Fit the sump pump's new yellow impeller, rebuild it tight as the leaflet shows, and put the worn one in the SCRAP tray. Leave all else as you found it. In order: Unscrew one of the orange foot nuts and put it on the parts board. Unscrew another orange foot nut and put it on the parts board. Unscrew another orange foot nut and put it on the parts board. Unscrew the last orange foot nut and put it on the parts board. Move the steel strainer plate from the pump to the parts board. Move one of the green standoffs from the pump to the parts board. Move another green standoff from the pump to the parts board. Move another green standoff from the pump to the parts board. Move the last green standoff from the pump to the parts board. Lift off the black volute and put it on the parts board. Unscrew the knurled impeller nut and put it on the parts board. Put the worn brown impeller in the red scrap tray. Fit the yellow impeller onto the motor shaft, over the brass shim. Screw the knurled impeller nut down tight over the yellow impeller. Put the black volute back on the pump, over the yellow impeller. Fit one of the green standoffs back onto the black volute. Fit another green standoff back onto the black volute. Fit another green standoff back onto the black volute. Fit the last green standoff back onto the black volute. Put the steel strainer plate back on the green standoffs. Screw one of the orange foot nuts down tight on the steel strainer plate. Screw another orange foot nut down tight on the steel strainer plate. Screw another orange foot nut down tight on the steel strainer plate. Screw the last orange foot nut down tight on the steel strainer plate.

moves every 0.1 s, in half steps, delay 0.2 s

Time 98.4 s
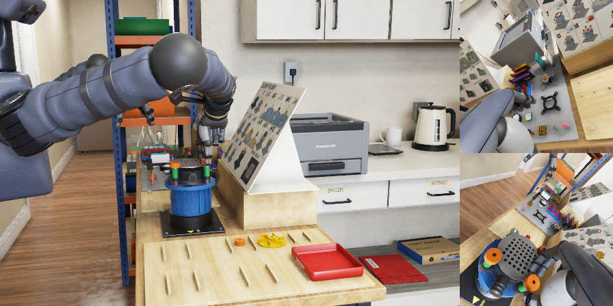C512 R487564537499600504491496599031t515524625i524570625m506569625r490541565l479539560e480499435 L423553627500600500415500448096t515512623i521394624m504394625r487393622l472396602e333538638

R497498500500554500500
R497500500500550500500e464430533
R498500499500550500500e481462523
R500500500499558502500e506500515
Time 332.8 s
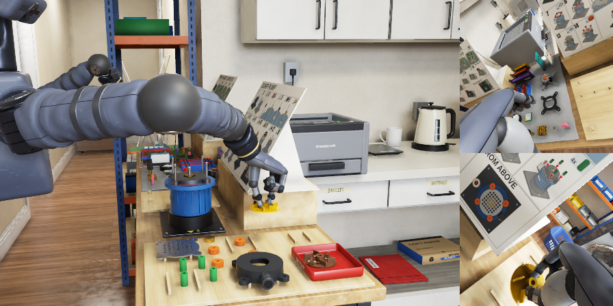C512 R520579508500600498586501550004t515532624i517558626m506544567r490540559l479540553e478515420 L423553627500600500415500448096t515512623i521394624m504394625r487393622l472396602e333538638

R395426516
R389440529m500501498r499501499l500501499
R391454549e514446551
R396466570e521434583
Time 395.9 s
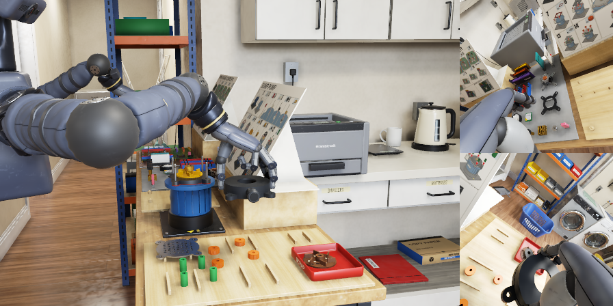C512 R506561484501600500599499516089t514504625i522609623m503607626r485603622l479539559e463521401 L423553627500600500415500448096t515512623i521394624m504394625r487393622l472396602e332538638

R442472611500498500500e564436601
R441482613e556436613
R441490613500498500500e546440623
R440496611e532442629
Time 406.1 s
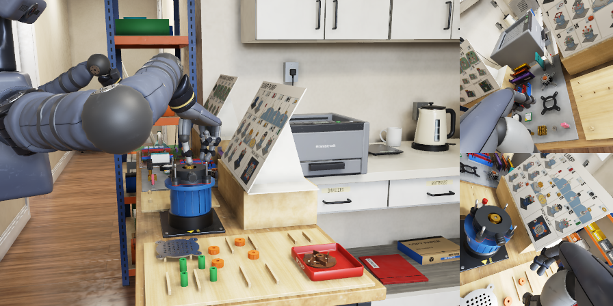C512 R486557490500600500551500586034t515521625i524570626m506571625r490540566l479539559e455528394 L423553627500600500415500448096t515512623i521394624m504394625r487393622l472396602e332538638

R526568401498450499500t500501500i500500499m500499500r499500500l500499500e432540466
R523586414498450499500i500502501m500502501r500500501l500500501e455532482
R518598432498452499500
R513606454498458499500
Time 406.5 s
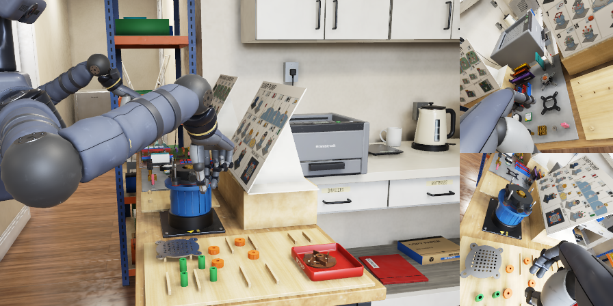C512 R491572468500600500516500599026t515526624i523568625m506568625r490540566l478539559e439537386 L423553627500600500415500448096t515512623i521394624m504394625r487393622l472396602e332537638

R506606471500462500500
R504580485500470500500
R502552494498478499500
R500534500498488499500
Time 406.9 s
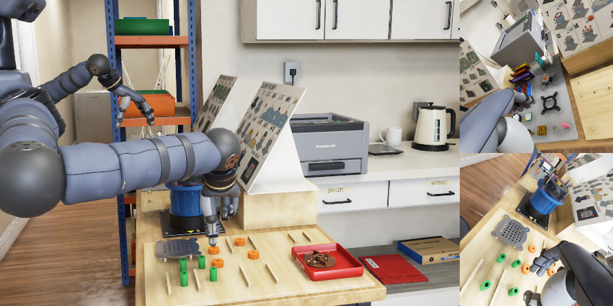C512 R493592461500600501490499599029t515525625i523569626m506569625r490540566l478539560e441536386 L423553627500600500415500448096t515512623i521394624m504394625r487393622l472396602e332537638

R500526500
R500516500500498500500
hold
hold
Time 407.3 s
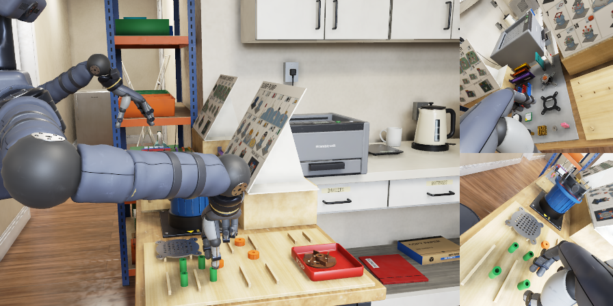C512 R493599461500600500482500598029t515525625i523569626m506569625r490540566l478539560e443535387 L423553627500600500415500448096t515512623i521394624m504394625r487393622l472396602e332537638

hold
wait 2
R499498502
hold
hold
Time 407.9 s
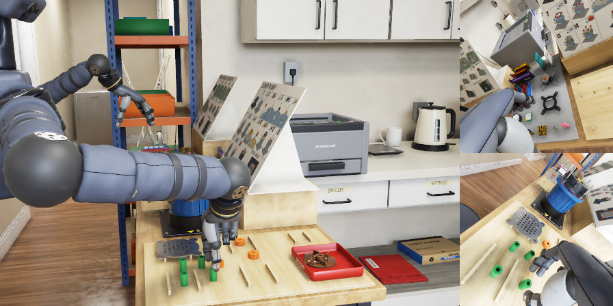C512 R493600461500600500482500598029t515525625i523569626m506569625r490540566l478539560e443535387 L423553627500600500415500448096t515512623i521394624m504394625r487393622l472396602e332537638

hold
R500514500t500506500i500493500m500495500
R498526499
R498524499t500506500i500493500m500495500
R500516500t500505500i500493500m500495500
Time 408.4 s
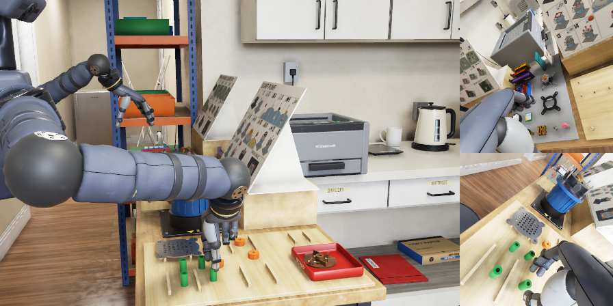C512 R493601461500600500482500598023t515527625i523565626m506567625r490540566l478539560e444534387 L423553627500600500415500448096t515512623i521394624m504394625r487393622l472396602e332537638

R500508500t500505500i500493500m500495500
Rt500505500i500493499m500495500
R500500500i500493499m500495500
Rt500500499i500498499m500495500
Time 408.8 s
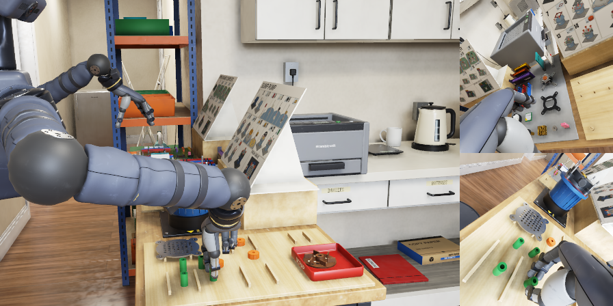C512 R493604461500600500482500598010t515533625i524557626m506560626r490540566l478539560e445534388 L423553627500600500415500448096t515512623i521394624m504394625r487393622l472396602e332537638

Rm500494499
Rt501507498i499496499m500499499
R500496500t501513497i499494498m500499498r500500497l501500498
R500476500
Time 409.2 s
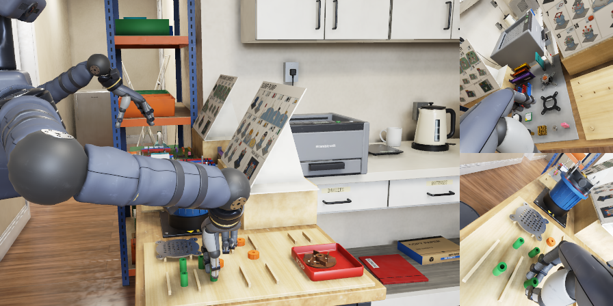C512 R493604461500600500482500598008t515533625i524555626m506556626r490540566l478539560e445534388 L423553627500600500415500448096t515512623i521394624m504394625r487393622l472396602e332537638

R500454500t501510498m500497498r500500497l501500497
R499454502500502500500t502508498m500496498r500500497
R497462500500504500500r500500497l500500498
R499454502500508500500r500500497l500500498
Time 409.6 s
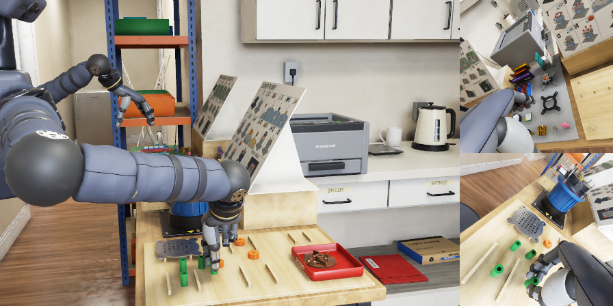C512 R493597461500600500482500598006t514535625i524554626m507557625r490540562l479539557e443534387 L423553627500600500415500448096t515512623i521394624m504394625r487393622l472396602e332537638

R499436507500516500500
R498410521500524500500t502509498r500501498l500501498
R496390539500532500500
R494390560499538502500
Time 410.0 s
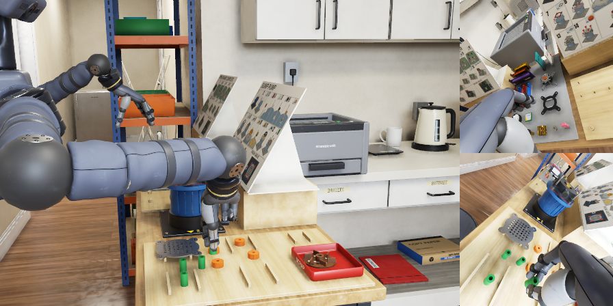C512 R493586462500600500491500600006t514535625i524554626m507557625r491540560l479539555e440535386 L423553627500600500415500448096t515512623i521394624m504394625r487393622l472396602e332537638

R491402579500540503500t502511497i498494498m499495499r499501498l500501498
R491420597502542501500t502512496i498493498m499495498
R491438610502544501500
R489454619500544503500r500501499l500501499
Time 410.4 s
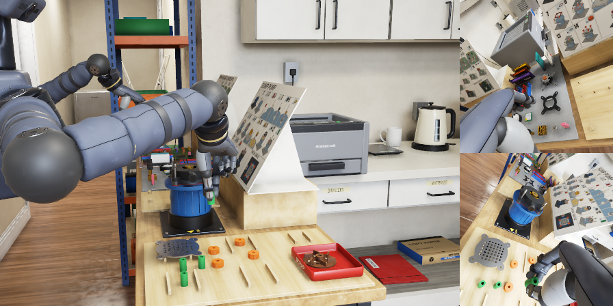C512 R491563477500600500520500598006t514535625i524555626m506557625r490542558l478541552e448530390 L423553627500600500415500448096t515512623i521394624m504394625r487393622l472396602e332537638

R486468625502544501500i498492497
R486482627502544501500r500501499e590438598
R488490629502544501500
R488496629503542500500
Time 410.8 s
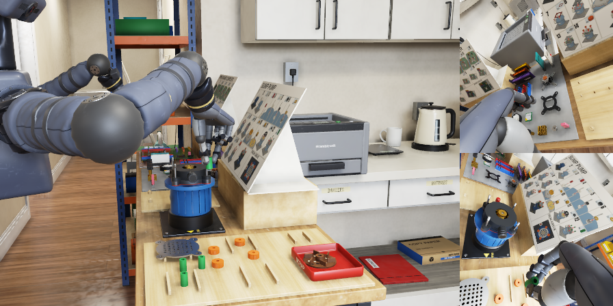C512 R489554503499600500550500586005t514535625i524554626m506557625r490542557l478542551e469518407 L423553627500600500415500448096t515512623i521394624m504394625r487393622l472396602e332538638

R487506623503538500500
R490516599503532500500
R493522567502524501500e523476590
R496522533502516501500
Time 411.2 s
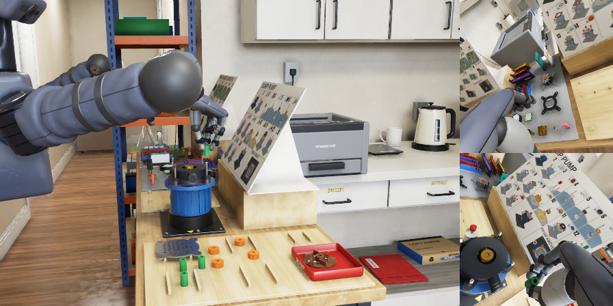C512 R487554531499600501573500568005t514535625i524554626m506557625r490543556l478542551e483507435 L423553627500600500415500448096t515512623i521394624m504394625r487393622l472396602e333538638

R501518508
R501512498
hold
hold
